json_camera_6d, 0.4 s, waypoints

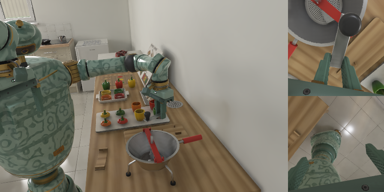R -324 56 586, 6 91 40, -45 38 -81, 110. L 69 76 917, 6 91 41, -59 -30 75, 21. Base. Camera 1521, -6 -91 -40
{"right": {"position": [-0.324, 0.056, 0.586], "rotation": [0.893, 0.133, -0.430, -0.447, 0.384, -0.808], "gripper": 0.110}, "left": {"position": [0.069, 0.076, 0.917], "rotation": [-0.804, 0.285, -0.521, -0.591, -0.298, 0.749], "gripper": 0.021}, "base": [0.000, 0.000, 0.000]}

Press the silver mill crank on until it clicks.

{"right": {"position": [-0.325, 0.056, 0.586], "rotation": [0.893, 0.132, -0.431, -0.447, 0.385, -0.807], "gripper": 0.110}, "left": {"position": [0.033, 0.100, 0.832], "rotation": [-0.963, 0.157, -0.219, -0.263, -0.378, 0.887], "gripper": 0.000}, "base": [0.000, 0.000, -0.001]}
